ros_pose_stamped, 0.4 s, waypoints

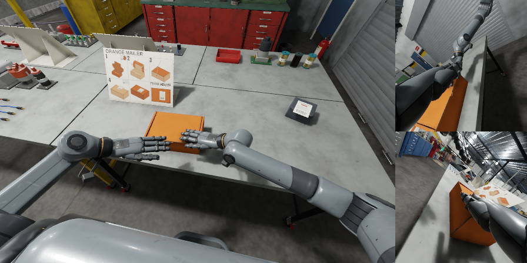R 496 77 46, 9 28 -96, 29 91 30, 28, tips 58 103 74, 33 143 94, 6 153 101, -22 143 98. L 360 255 138, 16 -22 -96, -52 81 -27, 26, tips 58 -103 74, 33 -143 96, 6 -148 107, -21 -141 101. Base. Camera 124 14 653, 61 12 -78, 19 -98 0
right_pose: {position: {x: 0.4958, y: 0.0770, z: 0.0459}, orientation: {x: 0.150, y: 0.977, z: 0.147, w: 0.026}}
right_gripper: {position: 0.0278}
right_thumb: {thumb_x: 0.0583, thumb_y: 0.1033, thumb_z: 0.0739}
right_index: {index_x: 0.0334, index_y: 0.1426, index_z: 0.0945}
right_middle: {middle_x: 0.0056, middle_y: 0.1526, middle_z: 0.1014}
right_ring: {ring_x: -0.0218, ring_y: 0.1434, ring_z: 0.0984}
left_pose: {position: {x: 0.3597, y: 0.2550, z: 0.1384}, orientation: {x: -0.278, y: 0.951, z: -0.129, w: 0.048}}
left_gripper: {position: 0.0258}
left_thumb: {thumb_x: 0.0578, thumb_y: -0.1031, thumb_z: 0.0738}
left_index: {index_x: 0.0333, index_y: -0.1429, index_z: 0.0961}
left_middle: {middle_x: 0.0056, middle_y: -0.1480, middle_z: 0.1075}
left_ring: {ring_x: -0.0215, ring_y: -0.1409, ring_z: 0.1014}
base: {forward: 0.0000, left: 0.0000, turn_left: 0.000}

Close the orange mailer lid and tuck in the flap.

right_pose: {position: {x: 0.4967, y: 0.0709, z: 0.0643}, orientation: {x: 0.151, y: 0.978, z: 0.140, w: 0.022}}
right_gripper: {position: 0.0267}
right_thumb: {thumb_x: 0.0585, thumb_y: 0.1031, thumb_z: 0.0741}
right_index: {index_x: 0.0334, index_y: 0.1429, index_z: 0.0967}
right_middle: {middle_x: 0.0056, middle_y: 0.1499, middle_z: 0.1050}
right_ring: {ring_x: -0.0218, ring_y: 0.1444, ring_z: 0.0959}
left_pose: {position: {x: 0.3602, y: 0.2552, z: 0.1382}, orientation: {x: -0.278, y: 0.951, z: -0.129, w: 0.047}}
left_gripper: {position: 0.0270}
left_index: {index_x: 0.0332, index_y: -0.1430, index_z: 0.0960}
left_middle: {middle_x: 0.0056, middle_y: -0.1532, middle_z: 0.1013}
left_ring: {ring_x: -0.0215, ring_y: -0.1439, ring_z: 0.0974}
